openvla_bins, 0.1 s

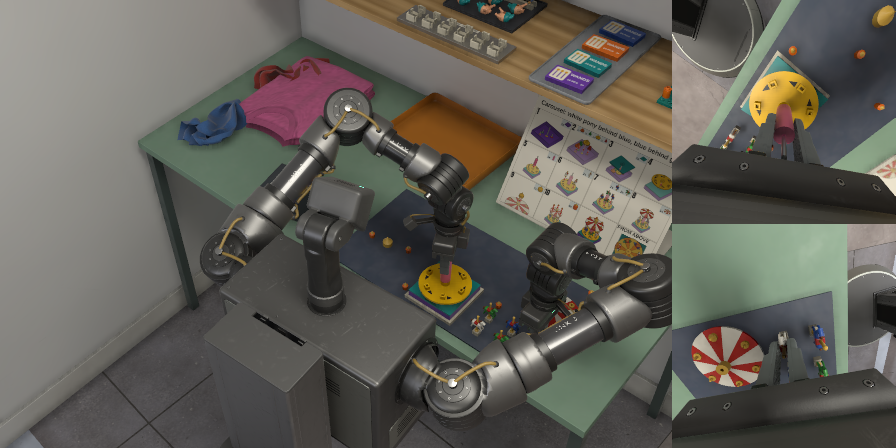R 441 244 1851, 5 70 71, -67 55 -50, 11. L 251 91 1931, 5 70 71, 30 -69 66, 24. Base. Camera 1566, -5 -70 -71

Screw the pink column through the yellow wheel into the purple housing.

128 128 128 128 128 128 16 128 128 128 130 156 157 1 128 128 128
